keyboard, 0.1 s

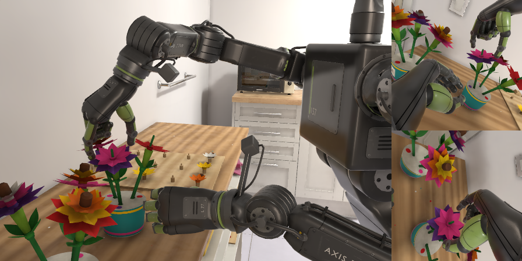R -163 203 698, 0 94 34, -81 20 -55, 45, tips 15 5 125, 15 88 125, 7 43 74, -10 40 66, -21 39 59. L -52 289 642, -36 40 84, 93 16 32, 11, tips 15 -34 124, 21 -60 125, 4 -60 125, -12 -60 122, -28 -62 109. Base. Camera 419, 0 23 97, 100 -1 0

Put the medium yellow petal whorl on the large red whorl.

R> d1 r13 w11 e1 x1 L> x1
